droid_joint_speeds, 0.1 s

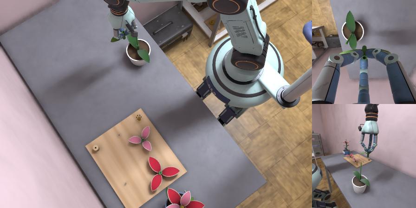R joints 52 12 101 7 62 -21, 282 -353 1090, 1 0 -100, 83 -56 1, 7, tips 0 -11 146, 11 6 146, -10 6 146. Torso joints 277. Base. Camera 550 203 2160, -17 -23 -96, -79 61 0

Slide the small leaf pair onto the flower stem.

[0.12, -0.12, 0.22, 0.02, -0.09, -0.14, 1.00, 0.000, 0.000, 0.000, 0.000, 0.000, 0.000, 0.000, 0.000, 0.000, 0.000, 0.000, 0.000, 0.00]
